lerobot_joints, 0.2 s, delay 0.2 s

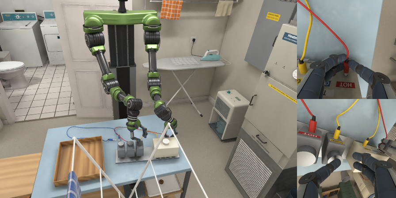R joints -19 36 68 -21 -87 -87, 699 6 993, 17 41 -90, -38 87 33, 25, tips 0 -21 145, 12 21 147, -12 21 146. L joints -7 30 65 -40 -90 -90, 667 217 918, 9 -2 -100, 12 99 -1, 4, tips 0 12 143, 12 -8 147, -12 -10 147. Torso joints 711. Base. Camera 1575 -204 1889, -80 23 -55, 25 97 4
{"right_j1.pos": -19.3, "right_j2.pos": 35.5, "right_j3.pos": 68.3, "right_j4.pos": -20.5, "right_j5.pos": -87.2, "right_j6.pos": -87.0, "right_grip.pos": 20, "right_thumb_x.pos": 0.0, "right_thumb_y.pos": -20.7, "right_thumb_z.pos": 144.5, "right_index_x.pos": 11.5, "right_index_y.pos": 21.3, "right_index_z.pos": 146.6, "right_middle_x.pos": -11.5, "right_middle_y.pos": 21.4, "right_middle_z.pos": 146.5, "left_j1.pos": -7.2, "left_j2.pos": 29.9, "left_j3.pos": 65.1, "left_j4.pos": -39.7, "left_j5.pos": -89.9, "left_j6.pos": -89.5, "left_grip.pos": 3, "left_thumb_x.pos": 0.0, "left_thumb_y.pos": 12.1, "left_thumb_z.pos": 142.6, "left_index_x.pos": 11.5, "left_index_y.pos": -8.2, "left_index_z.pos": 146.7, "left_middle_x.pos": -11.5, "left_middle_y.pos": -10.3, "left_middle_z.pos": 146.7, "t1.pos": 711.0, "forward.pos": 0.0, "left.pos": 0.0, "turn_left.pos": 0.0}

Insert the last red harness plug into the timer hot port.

{"right_j1.pos": -18.9, "right_j2.pos": 35.6, "right_j3.pos": 65.3, "right_j4.pos": -19.8, "right_j5.pos": -85.6, "right_j6.pos": -86.6, "right_grip.pos": 44, "right_thumb_x.pos": 0.0, "right_thumb_y.pos": -52.3, "right_thumb_z.pos": 147.7, "right_index_x.pos": 11.5, "right_index_y.pos": 21.2, "right_index_z.pos": 146.6, "right_middle_x.pos": -11.5, "right_middle_y.pos": 21.9, "right_middle_z.pos": 146.7, "left_j1.pos": -7.1, "left_j2.pos": 31.9, "left_j3.pos": 62.0, "left_j4.pos": -39.8, "left_j5.pos": -88.9, "left_j6.pos": -88.9, "left_grip.pos": 0, "left_thumb_x.pos": 0.0, "left_thumb_y.pos": -17.9, "left_thumb_z.pos": 124.3, "left_index_x.pos": 11.5, "left_index_y.pos": 20.7, "left_index_z.pos": 129.6, "left_middle_x.pos": -11.5, "left_middle_y.pos": 18.5, "left_middle_z.pos": 130.4, "t1.pos": 709.8, "forward.pos": 0.0, "left.pos": 0.0, "turn_left.pos": 0.0}
